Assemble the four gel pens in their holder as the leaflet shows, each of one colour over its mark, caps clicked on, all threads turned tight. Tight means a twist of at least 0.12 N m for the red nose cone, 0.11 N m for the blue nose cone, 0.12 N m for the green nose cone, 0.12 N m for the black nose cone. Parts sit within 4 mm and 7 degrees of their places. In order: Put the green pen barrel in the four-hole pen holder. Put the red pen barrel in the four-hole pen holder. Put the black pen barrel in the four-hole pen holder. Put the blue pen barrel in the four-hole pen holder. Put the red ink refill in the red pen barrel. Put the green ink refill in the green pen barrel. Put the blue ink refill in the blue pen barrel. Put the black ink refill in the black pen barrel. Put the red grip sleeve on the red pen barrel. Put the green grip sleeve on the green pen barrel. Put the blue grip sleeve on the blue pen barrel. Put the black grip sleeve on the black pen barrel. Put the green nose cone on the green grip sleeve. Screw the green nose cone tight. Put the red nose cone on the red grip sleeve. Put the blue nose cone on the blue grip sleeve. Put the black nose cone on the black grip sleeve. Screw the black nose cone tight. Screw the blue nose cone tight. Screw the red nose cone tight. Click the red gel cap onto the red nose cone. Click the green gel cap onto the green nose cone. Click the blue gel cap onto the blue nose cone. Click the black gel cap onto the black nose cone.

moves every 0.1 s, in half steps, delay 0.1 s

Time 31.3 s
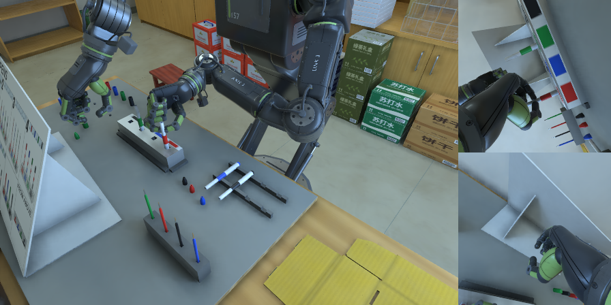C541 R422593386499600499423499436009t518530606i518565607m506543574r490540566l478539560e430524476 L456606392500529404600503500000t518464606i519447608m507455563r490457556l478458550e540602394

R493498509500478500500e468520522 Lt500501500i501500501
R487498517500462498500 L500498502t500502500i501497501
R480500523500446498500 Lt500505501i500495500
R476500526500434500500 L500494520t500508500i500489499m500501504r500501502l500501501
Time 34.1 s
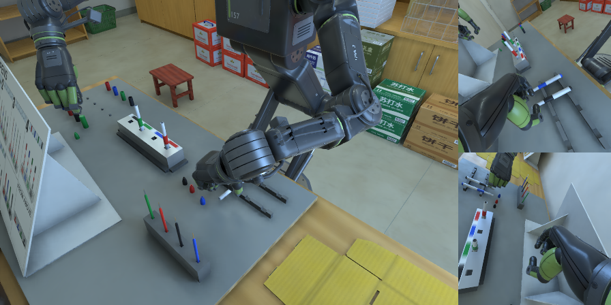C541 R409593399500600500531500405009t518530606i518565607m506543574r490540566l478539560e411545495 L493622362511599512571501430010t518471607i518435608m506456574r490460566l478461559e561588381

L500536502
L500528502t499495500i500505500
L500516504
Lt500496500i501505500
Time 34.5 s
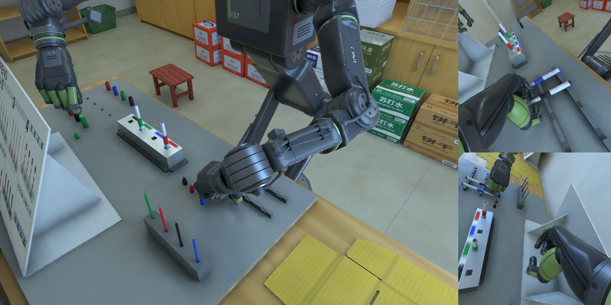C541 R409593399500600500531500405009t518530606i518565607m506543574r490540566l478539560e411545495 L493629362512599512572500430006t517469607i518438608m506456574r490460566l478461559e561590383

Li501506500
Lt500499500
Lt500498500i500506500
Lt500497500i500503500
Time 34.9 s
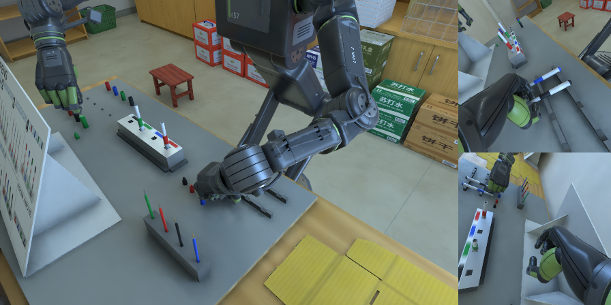C541 R409593399500600500531500405009t518530606i518565607m506543574r490540566l478539560e411545495 L493629362511599512572500430001t517466607i519444609m506456574r490460566l478461559e561590383

Lt500500498i500502498
Lt501498497i501504496m500500498r500499498l501500499
Lt501495496i501506495m500500497r500500497l501500497
Li501505497m500500497r500500497
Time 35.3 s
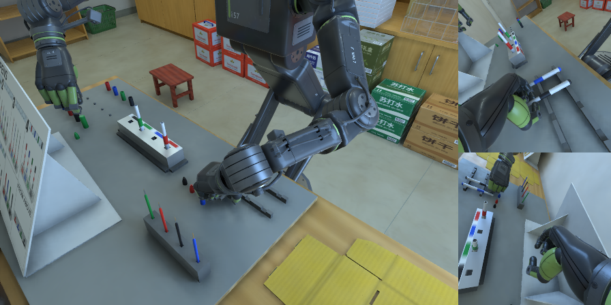C541 R409593399500600500531500405009t518530606i518565607m506543574r490540566l478539560e411545495 L493629362511599512572500430000t518466606i519446607m507456573r490460565l479461559e561590383

Li501505498m500500497r500500497l501500497
Lt500495498m500500497r500500497
Lm500500497r500500497l500500498
Lt500494498i501506498m500500497r500500497l500500498
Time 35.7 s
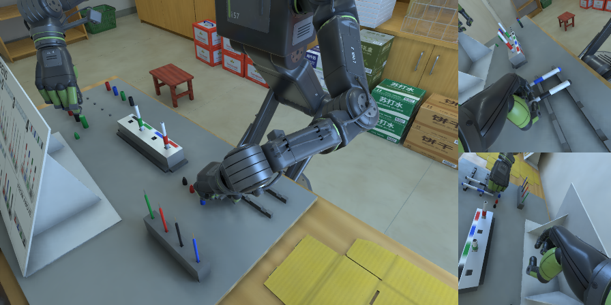C541 R409593399500600500531500405009t518530606i518565607m506543574r490540566l478539560e411545495 L493629362511599512572500430000t518465605i519446607m507456569r490460561l479461555e561590383

hold
Lm500500497r500499497l500499498
hold
hold
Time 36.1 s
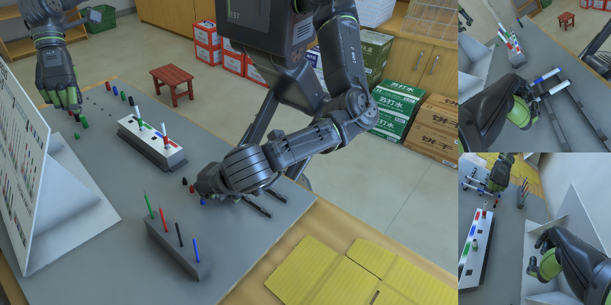C541 R409593399500600500531500405009t518530606i518565607m506543574r490540566l478539560e411545495 L493629362511599512572500430000t518464606i519446608m507456565r490460558l479460553e561590383

L500474502m500499498r500499499l500499499
L495450508
L476434524
L454430545r499499499l500499499
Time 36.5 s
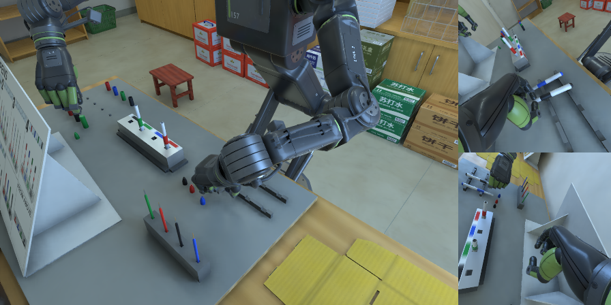C541 R409593399500600500531500405009t518530606i518565607m506543574r490540566l478539560e411545495 L492623363511599511572500430000t517464606i519447608m507455563r490459557l478459551e561589382

L433428561498496500500
L422430570498490500500
L424436570496474502500
L431440567494456504500
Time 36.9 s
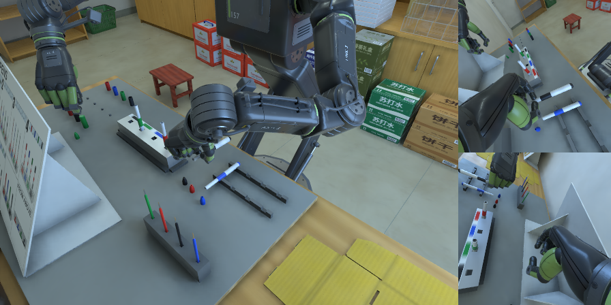C541 R409593399500600500531500405009t518530606i518565607m506543574r490540566l478539560e411545495 L480610374511599511574499433000t517464606i519447608m507455563r490458556l478458551e553587381

L439446561490442503500
L443450556488436505500
L445456556483442511500
L443462562475452518500
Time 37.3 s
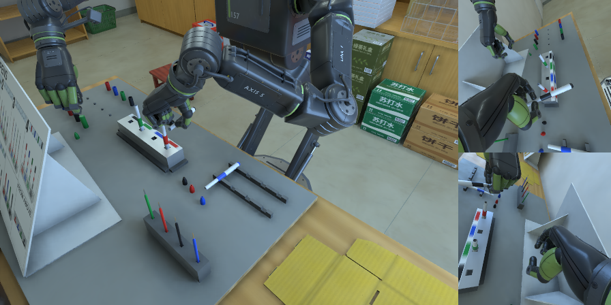C541 R409593399500600500531500405009t518530606i518565607m506543574r490540566l478539560e411545495 L464597387504600505596497471000t517464606i519447608m507455563r490458556l478458551e549588382

L441470566464470523500
L439478565454486526500
L441486566445500530500
L445490566440512529500
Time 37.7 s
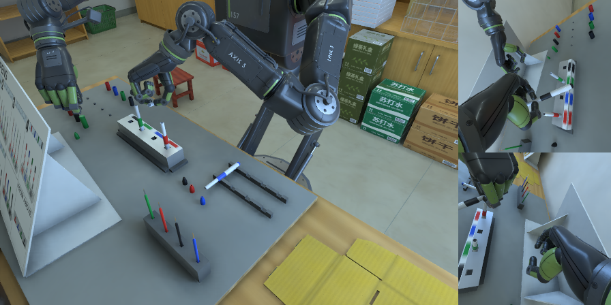C541 R409593399500600500531500405009t518530606i518565607m506543574r490540566l478539560e411545495 L450592400488596476599510489000t517464606i519447608m507455563r490458556l478458551e541588384

L449494564438522529500
L451496558438526527500
L456498553440530525500
L458498549440534523500
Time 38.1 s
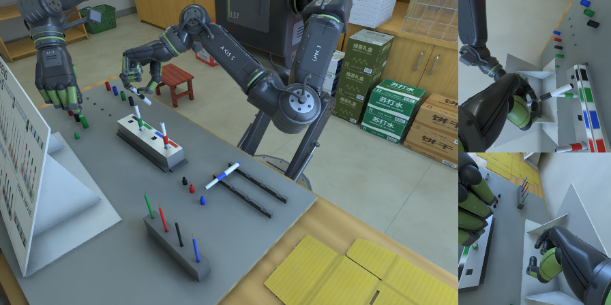C541 R409593399500600500531500405009t518530606i518565607m506543574r490540566l478539560e411545495 L439590410466576444593519470000t517464606i519447608m507455563r490458556l478458551e533591389

L460500545440536523500
L461502541440536521500
L467510534450532518500
L476518526463524515500e506504500
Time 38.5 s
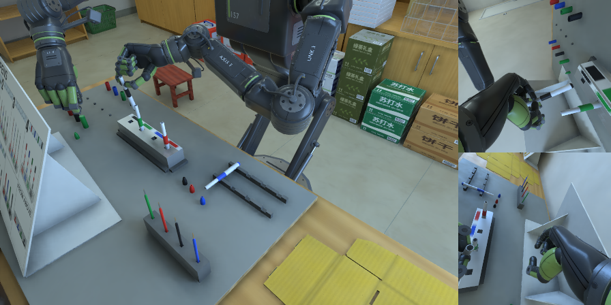C541 R409593399500600499531500405009t518530606i518565607m506543574r490540566l478539560e411545495 L428589421437534430577511437000t517464606i519447608m507455563r490458556l478458551e532592390

L489528515479514508500
L498530506492506503500
L502520500
hold
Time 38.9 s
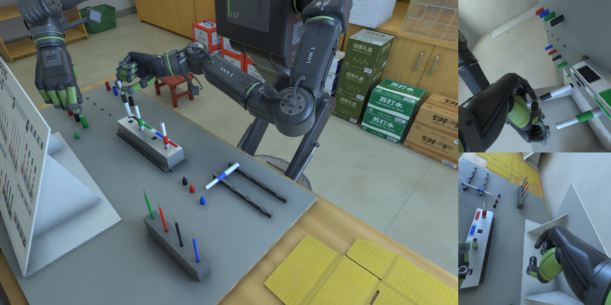C541 R409593399500600499531500405009t518530606i518565607m506543574r490540566l478539560e411545495 L425595424430522432570506429000t517464606i519447608m507455563r490458556l478458551e533594391

L502498500500500500500
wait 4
L504498498t502495498i501506496r500499500
hold
hold
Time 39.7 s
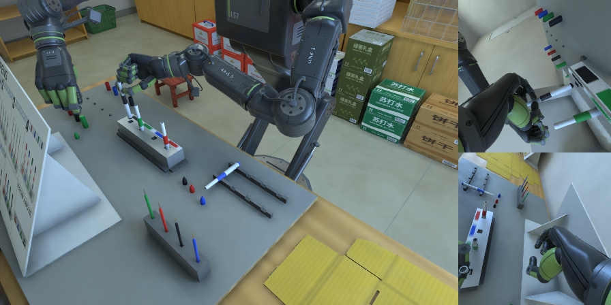C541 R409593399500600499531500405009t518530606i518565607m506543574r490540566l478539560e411545495 L425595423430522432570506429000t517464606i519447608m507455563r490458556l478458551e534595391

hold
L502498500496500500500
L500502500492500497500
L500504500492500497500
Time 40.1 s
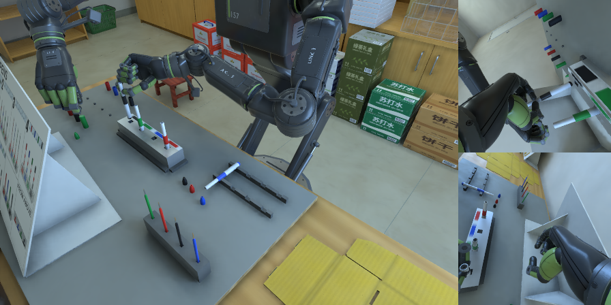C541 R409593399500600499531500405009t518530606i518565607m506543574r490540566l478539560e411545495 L425595423430521432570505429000t518464606i519447608m507455563r490457556l478458551e534595391

L500508502
L502508502
L502510502
L502510500
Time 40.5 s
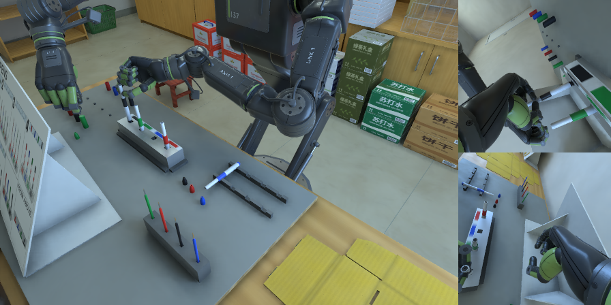C541 R409593399500600499531500405009t518530606i518565607m506543574r490540566l478539560e411545495 L425597423430519431570502429000t518464606i519447608m507455563r490457556l478458551e534595391

L502510500
L502510500
L502510500
L502508502
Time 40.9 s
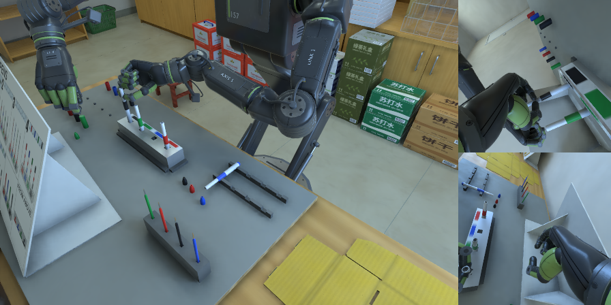C541 R409593399500600499531500405009t518530606i518565607m506543574r490540566l478539560e411545495 L425599423430519431570502429000t518464606i519447608m507455563r490457556l478458551e534596392

L504508502
L504510502
L502510500
L502510500
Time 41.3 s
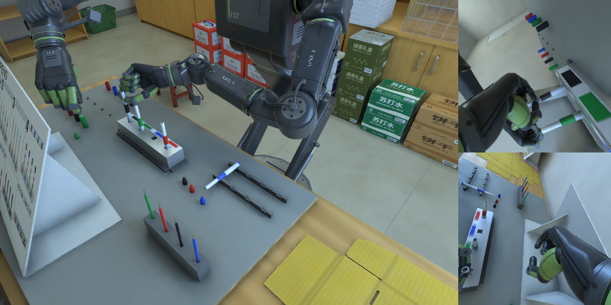C541 R409593399500600499531500405009t518530606i518565607m506543574r490540566l478539560e411545495 L425601423430519431570502429000t518464606i519447608m507455563r490457556l478458551e535598393

L502508500
L502510500
L502510500
L502506500
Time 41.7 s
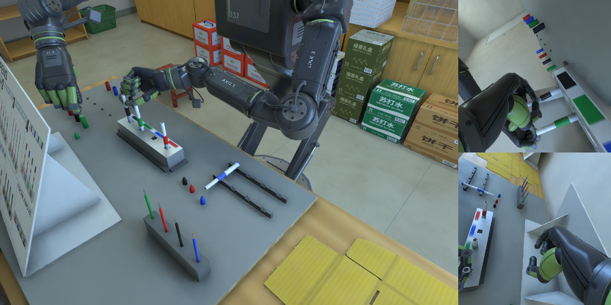C541 R409593399500600499531500405009t518530606i518565607m506543574r490540566l478539560e411545495 L425604423430519431570502429000t518464606i519447608m507455563r490457556l478458551e536599394

hold
hold
L502498502t500496498i501505497
Lt500499499i500502499
Lt500501500i500499500
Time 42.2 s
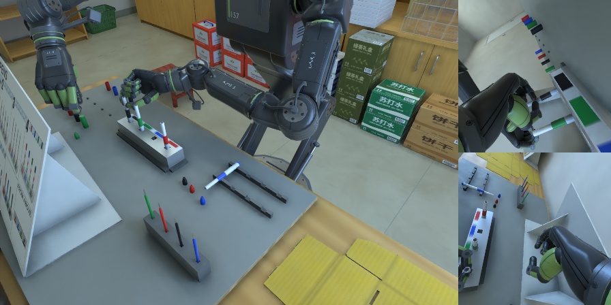C541 R409593399500600499531500405009t518530606i518565607m506543574r490540566l478539560e411545495 L425605423430520431570502429000t518464606i519447608m507455563r490457556l478458551e536600394

Lt500503500i499497500
Lt500505500i499495500
Lt500508500i499489499m500501505r500502504l501502503
Lt500503501i499492500m500502507r500501503l500501503
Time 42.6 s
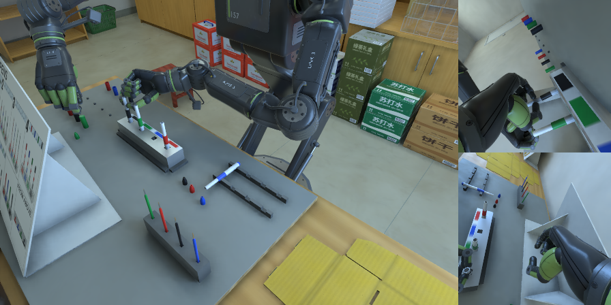C541 R409593399500600499531500405009t518530606i518565607m506543574r490540566l478539560e411545495 L425605423430519431570502429002t518467606i519444608m507455563r490457556l478458551e536600394

Lm500502507r500502507l501502506
Lm500500506l500501504
Lr500500504
L506496502t499499499m499499503r500500502l500500502
